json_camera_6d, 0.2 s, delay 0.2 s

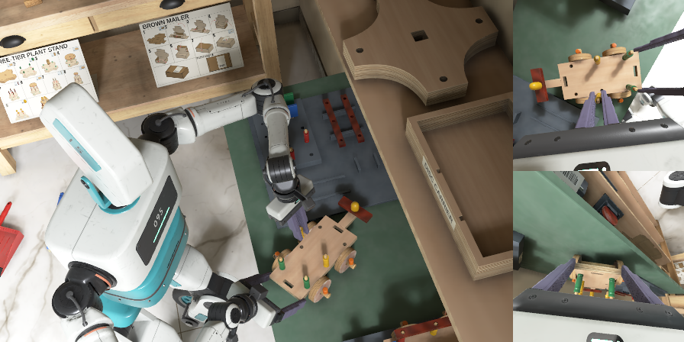R 72 315 1646, 57 -7 82, -73 -50 46, 110. L 119 162 1658, 24 65 73, -67 65 -36, 15. Base. Camera 1587, -12 -57 -81
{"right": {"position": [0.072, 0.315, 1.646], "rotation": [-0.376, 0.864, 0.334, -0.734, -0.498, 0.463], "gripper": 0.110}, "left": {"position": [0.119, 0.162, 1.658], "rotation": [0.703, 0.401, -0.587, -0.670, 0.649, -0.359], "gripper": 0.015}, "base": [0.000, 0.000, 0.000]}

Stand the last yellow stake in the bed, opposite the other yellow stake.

{"right": {"position": [0.071, 0.315, 1.646], "rotation": [-0.376, 0.864, 0.336, -0.732, -0.499, 0.463], "gripper": 0.100}, "left": {"position": [0.119, 0.180, 1.663], "rotation": [0.702, 0.398, -0.591, -0.671, 0.646, -0.363], "gripper": 0.007}, "base": [0.000, 0.000, 0.000]}
